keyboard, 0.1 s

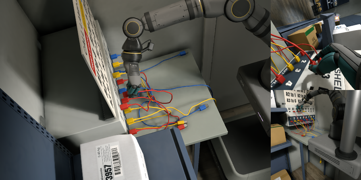R -152 783 485, -43 89 -14, 24 -4 -97, 4, tips 13 28 104, 13 51 105, 5 38 52. Base. Camera 1883, -14 84 53, 99 17 0

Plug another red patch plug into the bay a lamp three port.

> a2 x4
